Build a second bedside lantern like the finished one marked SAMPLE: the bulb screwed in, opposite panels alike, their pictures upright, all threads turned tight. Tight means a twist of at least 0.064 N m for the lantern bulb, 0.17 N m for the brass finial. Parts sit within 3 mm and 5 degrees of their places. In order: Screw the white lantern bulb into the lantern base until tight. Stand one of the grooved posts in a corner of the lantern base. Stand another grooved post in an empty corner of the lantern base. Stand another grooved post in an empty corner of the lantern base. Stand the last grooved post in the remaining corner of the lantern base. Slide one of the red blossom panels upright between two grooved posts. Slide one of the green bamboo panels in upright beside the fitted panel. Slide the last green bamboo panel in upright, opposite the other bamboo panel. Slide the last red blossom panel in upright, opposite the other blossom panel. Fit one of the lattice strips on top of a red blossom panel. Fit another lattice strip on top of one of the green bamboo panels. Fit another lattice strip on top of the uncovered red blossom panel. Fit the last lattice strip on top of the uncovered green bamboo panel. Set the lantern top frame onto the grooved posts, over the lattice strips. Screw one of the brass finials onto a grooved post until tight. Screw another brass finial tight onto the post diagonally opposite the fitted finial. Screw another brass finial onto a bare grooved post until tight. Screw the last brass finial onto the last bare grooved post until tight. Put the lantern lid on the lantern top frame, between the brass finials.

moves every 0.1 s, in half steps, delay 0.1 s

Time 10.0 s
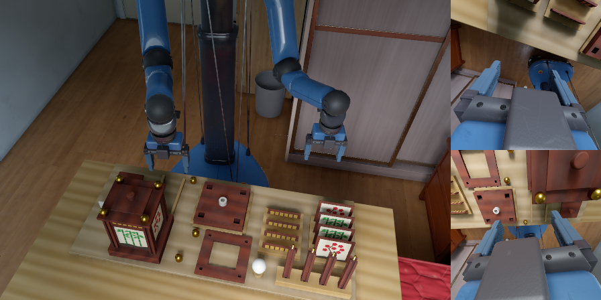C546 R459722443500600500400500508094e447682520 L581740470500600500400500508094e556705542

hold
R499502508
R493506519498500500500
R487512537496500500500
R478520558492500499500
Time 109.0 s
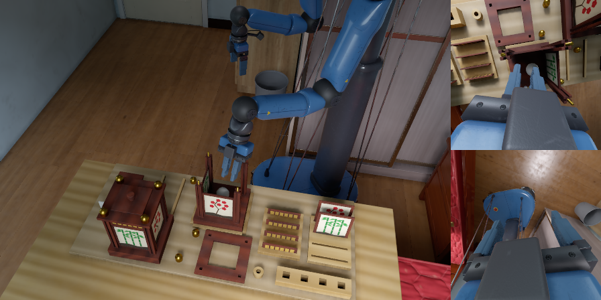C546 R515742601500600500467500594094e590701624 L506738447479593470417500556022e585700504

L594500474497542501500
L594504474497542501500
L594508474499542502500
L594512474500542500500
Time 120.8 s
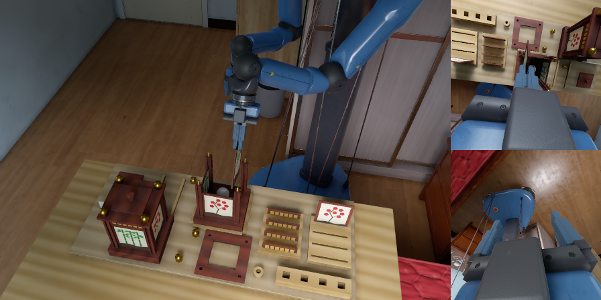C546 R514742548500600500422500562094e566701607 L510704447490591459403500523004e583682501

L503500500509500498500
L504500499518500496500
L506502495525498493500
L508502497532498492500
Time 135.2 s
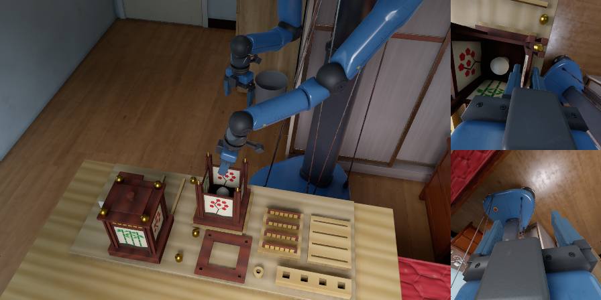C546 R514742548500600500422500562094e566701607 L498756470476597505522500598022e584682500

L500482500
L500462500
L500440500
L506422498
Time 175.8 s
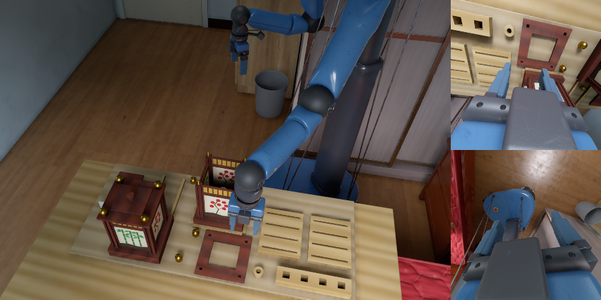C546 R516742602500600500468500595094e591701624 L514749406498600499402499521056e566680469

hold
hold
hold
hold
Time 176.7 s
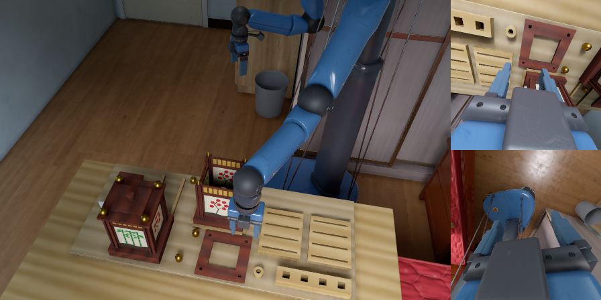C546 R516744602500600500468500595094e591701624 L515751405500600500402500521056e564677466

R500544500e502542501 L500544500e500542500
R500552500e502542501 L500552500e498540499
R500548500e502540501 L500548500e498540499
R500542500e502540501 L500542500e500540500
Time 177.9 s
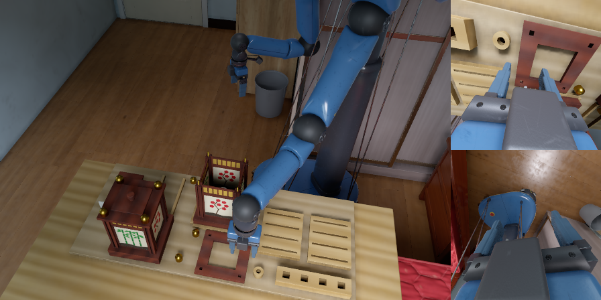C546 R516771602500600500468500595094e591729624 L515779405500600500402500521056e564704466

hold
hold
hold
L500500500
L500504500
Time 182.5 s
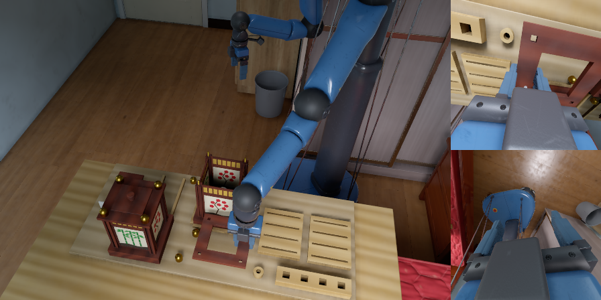C546 R516748602500600500468500595094e591707624 L515766405500600500402500521034e562678463

L499424502
L502406501
L501396503500502500500
L498396506500508500500
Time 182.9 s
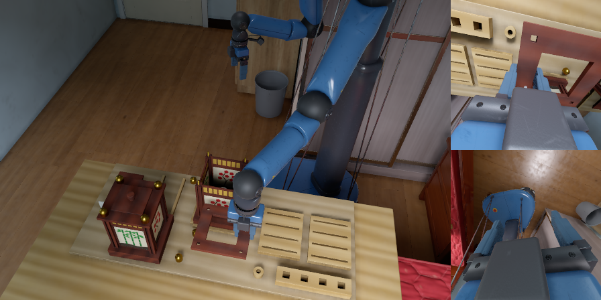C546 R516748602500600500468500595094e591707624 L515750405500600500402500521034e565684467

L492402512502516501500
L486424523502530501500
L480452533500544500500
L476478540501552498500
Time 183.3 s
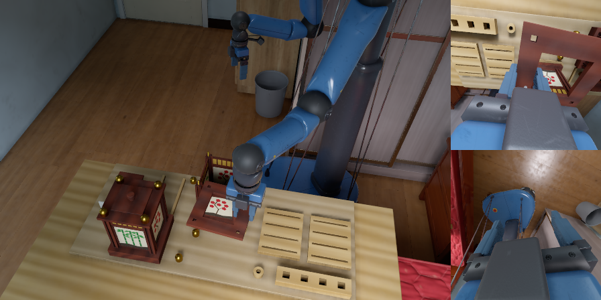C546 R516748602500600500468500595094e591707624 L513730408499600500406499534034e565684468

L474496544501556498500
L474504544500558500500
L475506542499556502500
R500498500 L477508543502556501500
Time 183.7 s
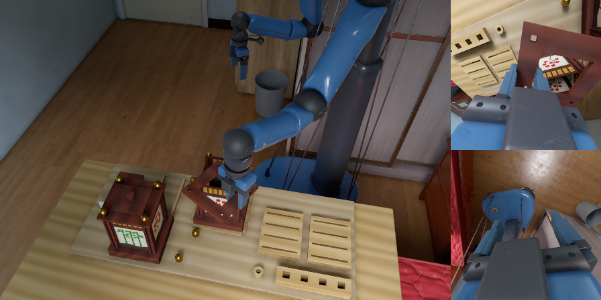C546 R516748602500600500468500595094e591707624 L508728417500600500429500570034e563686473

L476508545502556501500
L474506544500556500500
L474506544500556500500
L475506542500556500500
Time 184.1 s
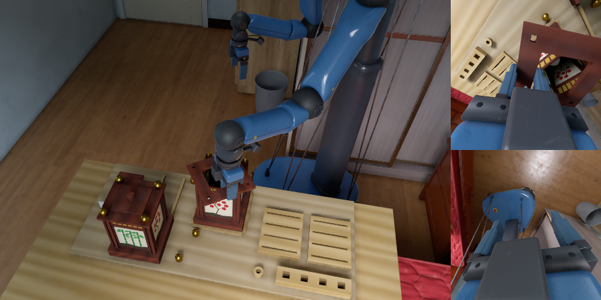C546 R516748602500600500468500595094e591707624 L502730427500600500466500594034e561689478

L477506543502554501500
L478506539502550501500
L483506532500544500500
L488506521500528500500
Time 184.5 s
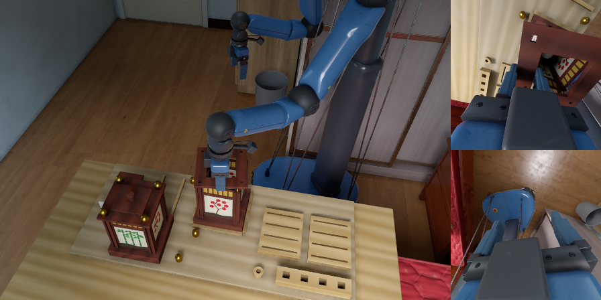C546 R516748602500600500468500595094e591707624 L497731436500600500507500600034e560690482

L494508513502514501500
L498504506502506501500
L499500502500502500500
L500498500
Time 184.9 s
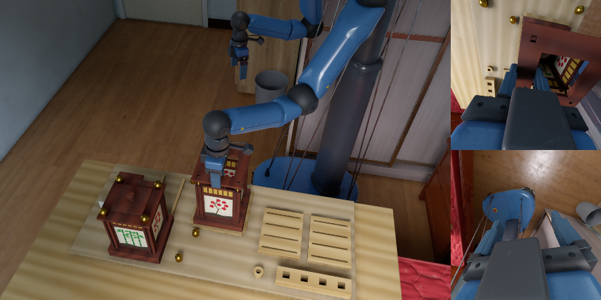C546 R516748602500600500468500595094e591707624 L495733440500600500522500598034e559690484

hold
hold
L500504500
L500508500
L502510501
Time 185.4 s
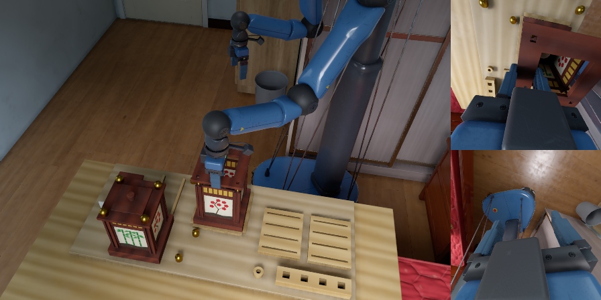C546 R516748602500600500468500595094e591707624 L495734439500600500522500598034e559690484

L502512501
L502514501
L500514500
L500514500
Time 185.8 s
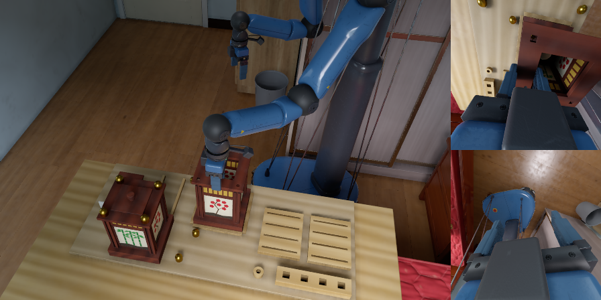C546 R516748602500600500468500595094e591707624 L495737439500600500522500598034e560691485

L500516500
L502516501
L502512501
L500506500
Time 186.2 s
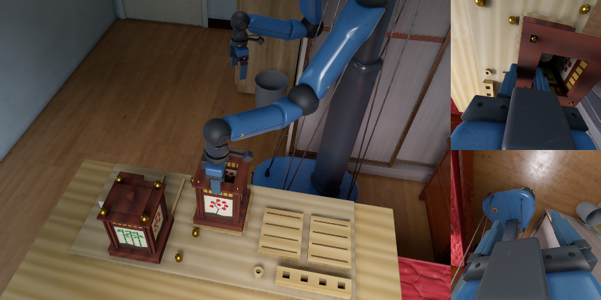C546 R516748602500600500468500595094e591707624 L495740439500600500522500598034e560691485

hold
hold
L500502500500500500522
hold
hold
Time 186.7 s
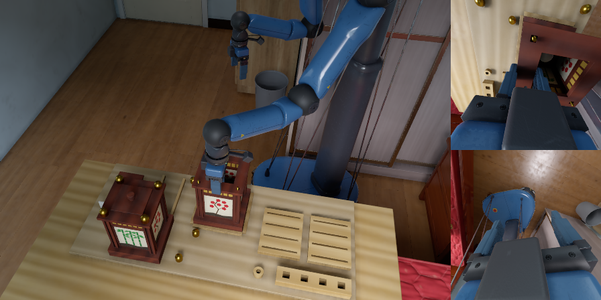C546 R516748602500600500468500595094e591707624 L495741439500600500522500598034e560691485

hold
hold
hold
L502496501
L502488501
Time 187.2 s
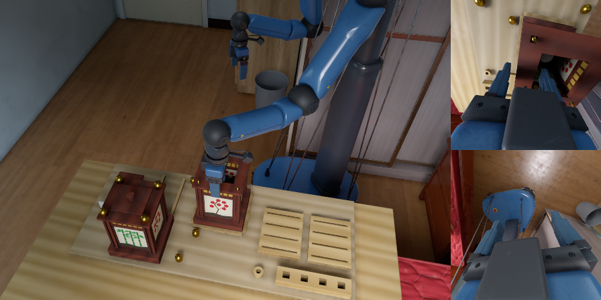C546 R516748602500600500468500595094e591707624 L495741439500600500522500598056e560691485

L502474501
L505456498500494500500
L514448496500486500482
L528462493500470500500
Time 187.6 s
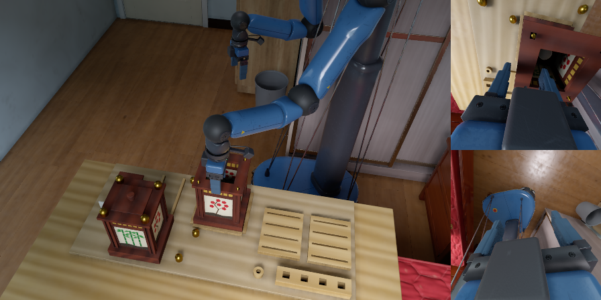C546 R516748602500600500468500595094e591707624 L496735439500600500520500598056e560691484

L544484488500454500500
L561500481499436502500
L574510477499422502500
L585516474499414502500
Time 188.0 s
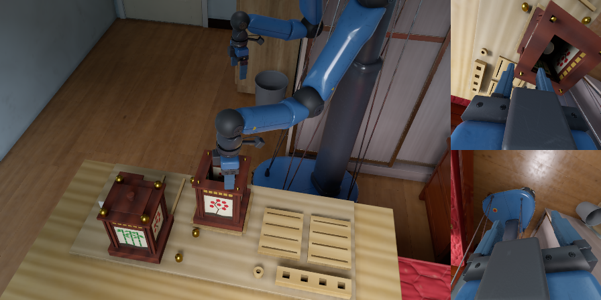C546 R516748602500600500468500595094e591707624 L505730436499600499485501599038e566694485

L591516474499408502500
L592516472499404502500
L590516472500404500500
L592518472498404499500
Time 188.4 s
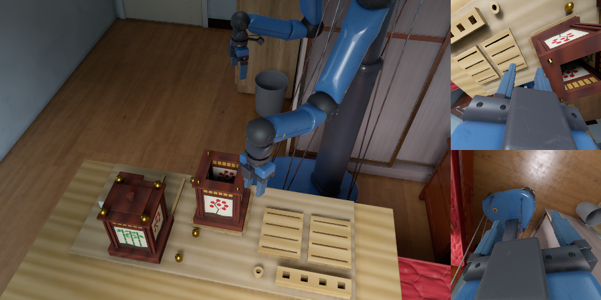C546 R516748602500600500468500595094e591707624 L525734430498600498425500566038e578700487

L592518472498404499500
L592516472498404499500
L594516473498404499500
L594516473498404499500
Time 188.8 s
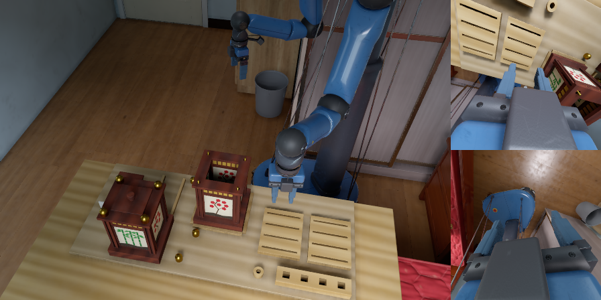C546 R516748602500600500468500595094e591707624 L545738424500600496400500497038e588704490

L594516473498404499500
L591516474497404497500
L592516472497404497500
L594518473499404497500
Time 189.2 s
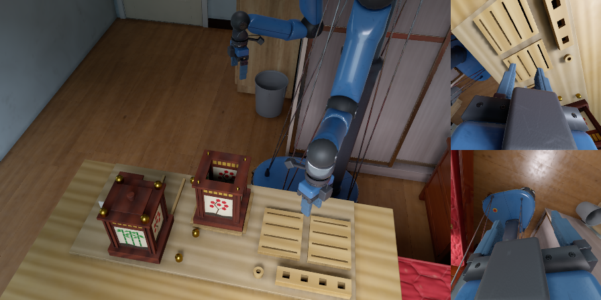C546 R516748602500600500468500595094e591707624 L566742418503600496429500430038e594705491

L593518475501404498500
L593516475499404497500
L591514474499404496500
L591516474501404496500
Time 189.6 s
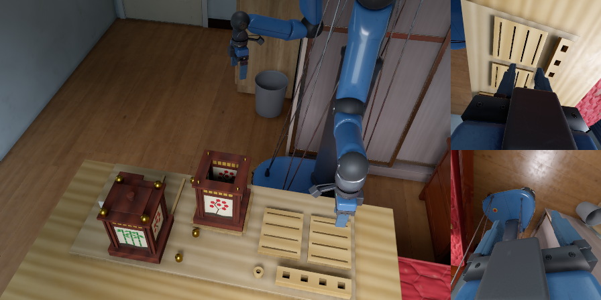C546 R516748602500600500468500595094e591707624 L587746412506600500496500400038e599705489

L591516474501404498500
L591516474501404498500
L589514475501406496500
L582514477501412496500
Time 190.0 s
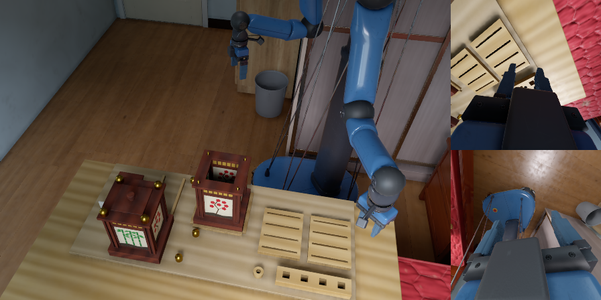C546 R516748602500600500468500595094e591707624 L608750407505600506565501424038e605703482

L573512478501422498500
L558510484501438498500
L546508488501452498500
L530504491501466498500
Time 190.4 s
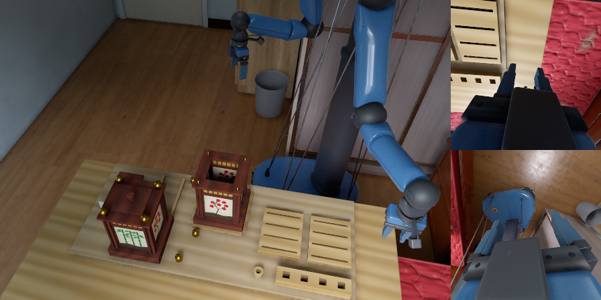C546 R516748602500600500468500595094e591707624 L624753402502599510597501474038e611699475

L516502495500480500500
L507500498498492499500
hold
hold
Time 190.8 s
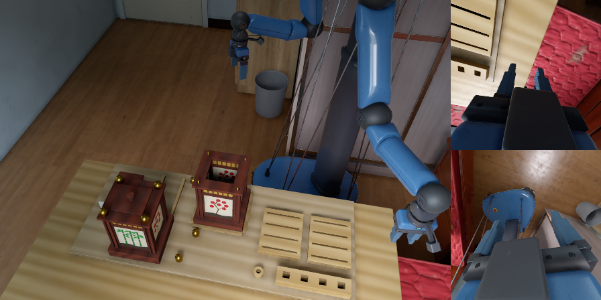C546 R516748602500600500468500595094e591707624 L629753401500599510600500492038e613698473

hold
B501500500
B503498499
B507496499
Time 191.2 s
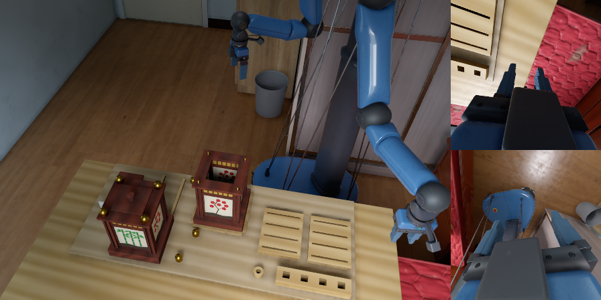C546 R515748602500600500468500595094e591707624 L629753401501600510600500491038e613698473

B511495499
B514493498
B517491497
B521489497
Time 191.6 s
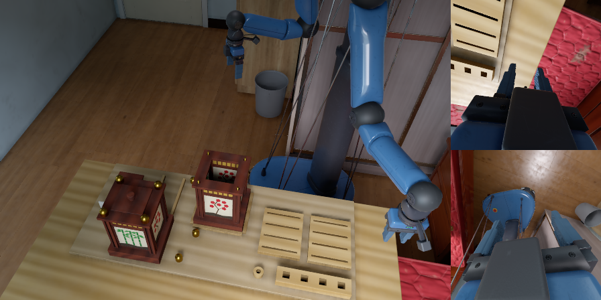C546 R510748603499600500469500595094e586707625 L622753402501599510600500491038e608698474

B524487497
B527486497
B529485496
B532483496
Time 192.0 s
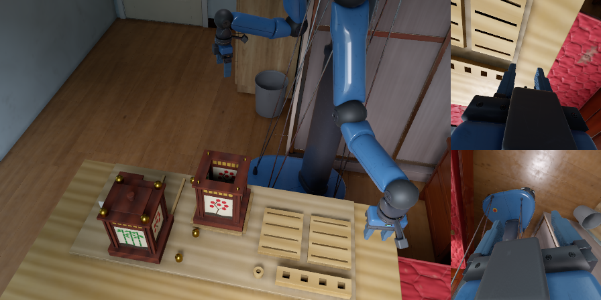C546 R498748606499600500470500595094e575707627 L608753404501600510599500490038e595698476

B535481496
B537481495
B538480495
B540479495
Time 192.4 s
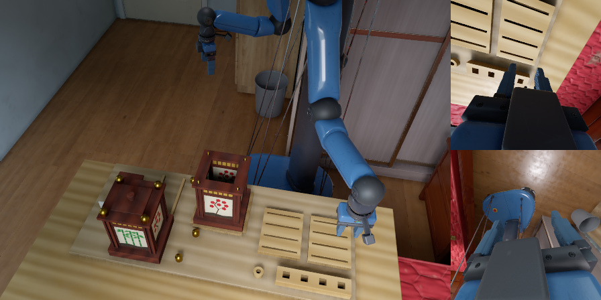C546 R480748611500600500471500596094e558707630 L587753406501600510599500488038e576698479

B541478495
B542478494
B543477494
B544477494
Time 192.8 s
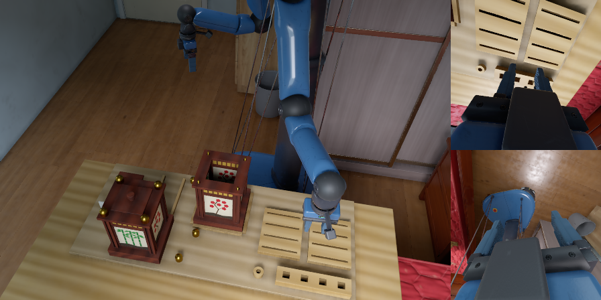C546 R460748617500600500473500596094e539707634 L564753410501600510599500487038e555698483

B544477495
L500500500 B544477494
B543478494
B542478495
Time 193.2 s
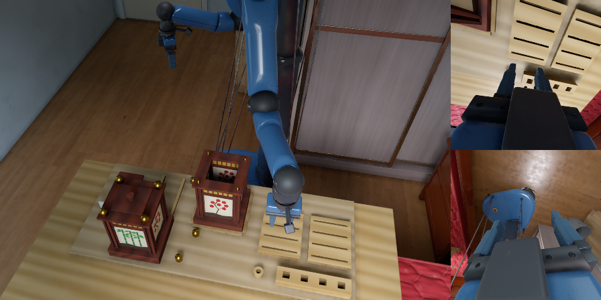C546 R439748623500600500474500597094e518707639 L539753415502599510599500485038e531698488

B541478495
B540479495
B539480495
B537481495
